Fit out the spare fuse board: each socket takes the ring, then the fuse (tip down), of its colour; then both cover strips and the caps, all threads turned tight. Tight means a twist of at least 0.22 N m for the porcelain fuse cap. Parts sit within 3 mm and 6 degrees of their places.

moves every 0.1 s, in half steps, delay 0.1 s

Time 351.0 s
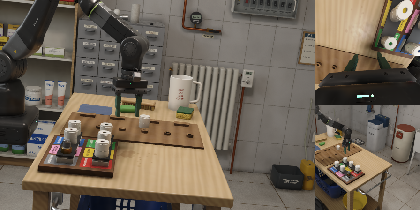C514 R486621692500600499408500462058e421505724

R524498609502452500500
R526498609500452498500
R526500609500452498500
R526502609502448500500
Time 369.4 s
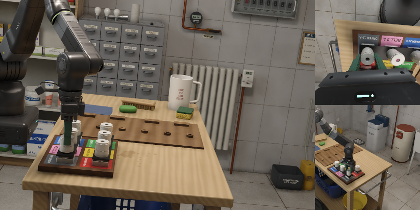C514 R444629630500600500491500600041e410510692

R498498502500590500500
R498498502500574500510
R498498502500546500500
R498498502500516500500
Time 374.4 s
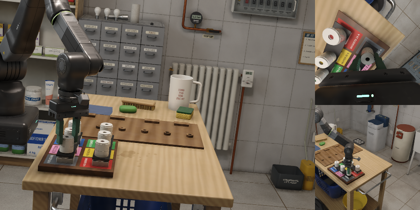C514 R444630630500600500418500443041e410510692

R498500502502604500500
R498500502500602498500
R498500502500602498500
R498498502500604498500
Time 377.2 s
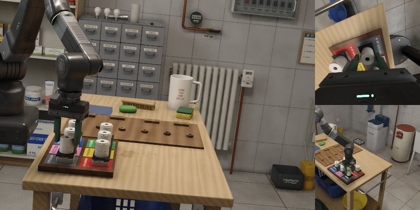C514 R444630630501600500401500513051e410510692

R498498502500396500500
R498500502500396500500
R500500502500396500500
R500498502500396500500
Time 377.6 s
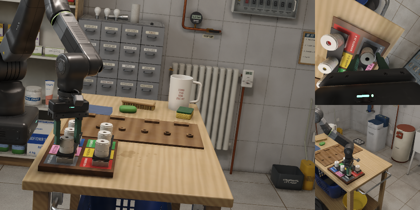C514 R443630630501600500420501441051e410510692

R500498502498396500500
R498498502498396500500
R498498502500396500500
R498498502500396500500
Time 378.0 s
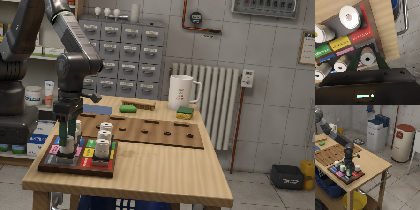C514 R444630631501600500484500401051e410510692

R500498502498396500500
R500498502498396500500
R498498502500398500500
R498500502500410500500
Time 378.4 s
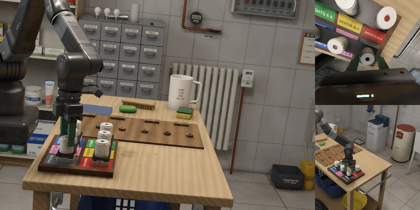C514 R444630631500600500557500418051e410510692

R498500502500426500480
R500498502498458500500
R500498502498488500500
hold
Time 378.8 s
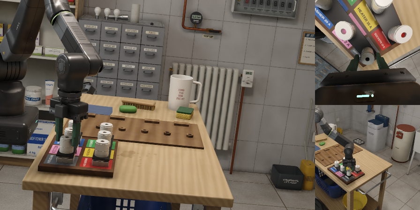C514 R444630630500600500586499449042e410510692

hold
hold
hold
R498498502500532500500
R498498502500562500500
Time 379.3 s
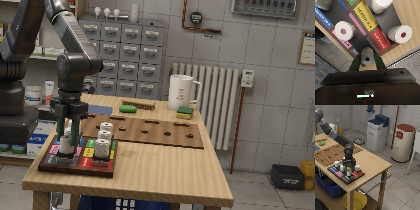C514 R444630630500600500585499447041e410510692

R498500502502584500500
R498500502502596500500
R498500502500604500500
R498500502500604500500
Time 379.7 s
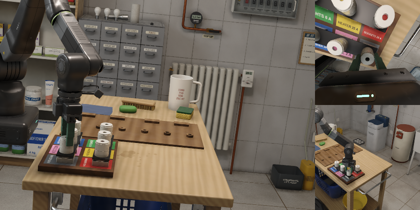C514 R444630630500600500536500407041e410510692

R498500502500604500500
R498500502500604500500
R498500502502604500500
R498500502500604500500
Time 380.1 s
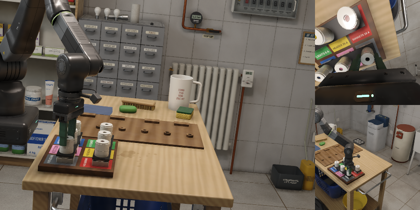C514 R444630630500600500461500408041e410510692

R498498502500604500500
R498498502500604498500
R498498502500604498500
R498498502500604498500
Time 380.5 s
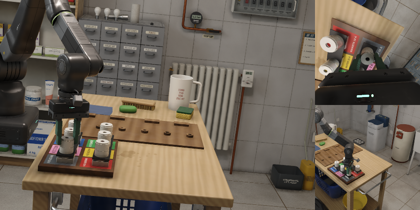C514 R444630631500600500408500461041e410510692

R498498502500604498500
R498498502500604498500
R498498502500604498500
R498498502500604498500
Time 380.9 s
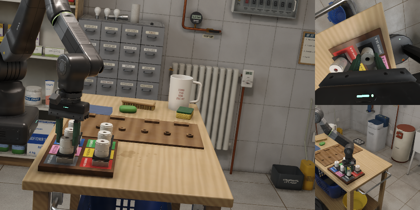C514 R444630631500600500407500536041e410511692

R498498502500604498500
R498498502500602498500
R498498502500592498500
R498498502500580498500
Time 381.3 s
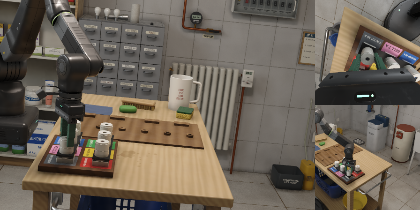C514 R444631631500600500456500590041e410511692

R498498502500558500500
R498498502500540500500
R500498502500526500500
R500498502500518500500
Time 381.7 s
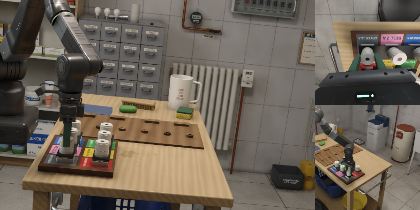C514 R443631630500600500491500600041e410511692

R500498502500514500500
R498498502500512500500
R498498502500510500500
hold
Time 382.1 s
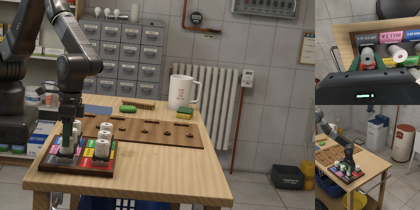C514 R444631630500600500498500600041e410511692

hold
R498498502500502500517
hold
hold
hold
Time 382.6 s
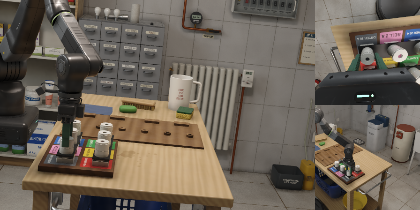C514 R444631630500600500500500600055e410511692

hold
hold
R500486502
R500470502
R500452504498492500500
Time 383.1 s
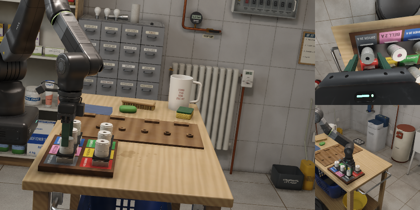C514 R444629630500600500500500600058e410510692

R497440506500484500500
R495436510500474500500
R492444515500468500500
R489452525500466500500
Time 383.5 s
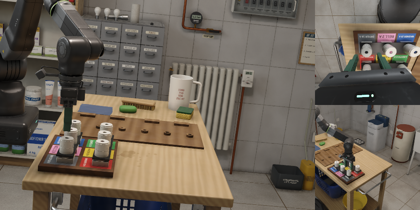C514 R443617632500600500486500599058e406506697

R486458535500466500500
R481466542500464500500
R481470548500464500500
R480476552500466500500
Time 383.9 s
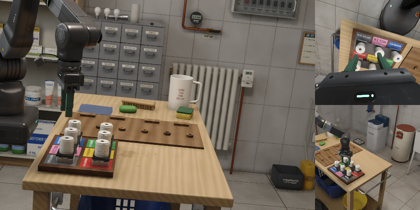C514 R440609639500600500461500592058e400500705

R478480554500468500500
R479484548500472500500
R484486540500476500500
R489490529500484500500
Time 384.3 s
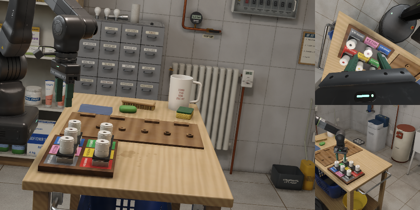C514 R436605649501600500441501581058e393496714

R494492517500490500500
R497496508
hold
hold
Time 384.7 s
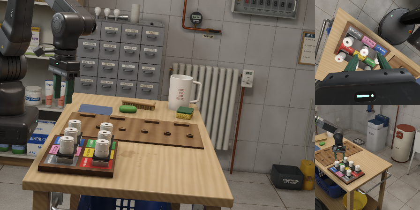C514 R435604652501600499436501577058e391494717

hold
hold
hold
hold
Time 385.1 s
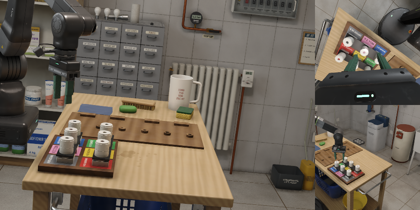C514 R435604652501600500436501577058e391494717

hold
hold
hold
hold
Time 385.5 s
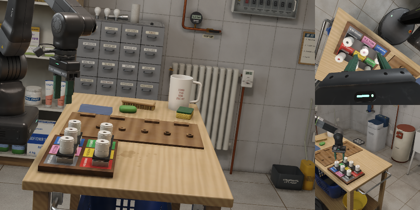C514 R435604652501600500436501577058e391494717

done
